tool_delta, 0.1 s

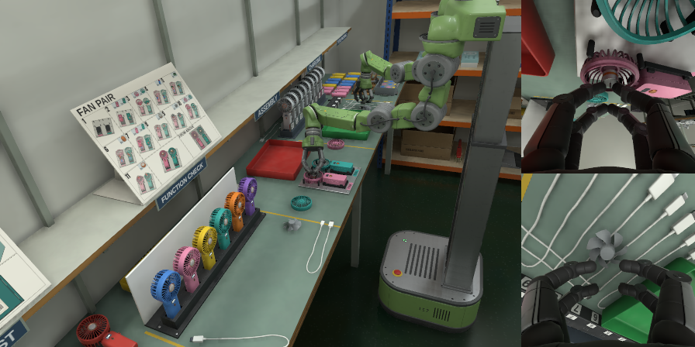R 509 867 2142, -10 99 -4, 34 0 -94, 28, tips 18 -22 130, 18 22 130, -18 22 131, -18 -21 130. L 133 847 1392, -11 75 -65, 99 -1 -17, 8, tips 18 13 146, 18 -11 146, -18 -6 146, -18 6 146. Base. Camera 913, -5 51 86, 99 10 0

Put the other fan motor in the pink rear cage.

R500500500500500500499t500500500i500500500m500500500r500500500 L509500511500501501492t500496498i500507497m500507497r500493497 B500500500
